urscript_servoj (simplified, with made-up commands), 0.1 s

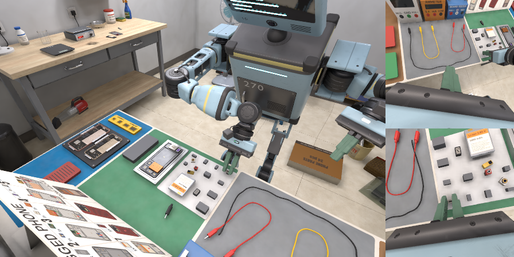R joints 113 7 -91 99 -127 91 93, 527 43 879, 51 -1 -86, -1 -100 1, 12. L joints 94 81 -41 134 86 -74 -153, 457 305 1042, 58 -27 -77, -44 -90 -1, 0. Torso joints 373. Base. Camera 984 209 1452, -63 -44 -64, -57 82 0
right: servoj([1.9740, 0.1199, -1.5894, 1.7233, -2.2199, 1.5876, 1.6152])
right: rq_move(227)
left: servoj([1.6417, 1.4150, -0.7200, 2.3440, 1.4947, -1.2941, -2.6616])
left: rq_move(255)
set_torso([0.373])
set_base([0.000, 0.000, 0.0000])

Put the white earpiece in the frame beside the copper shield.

right: servoj([1.9783, 0.1201, -1.5851, 1.7247, -2.2149, 1.5915, 1.6137])
right: rq_move(234)
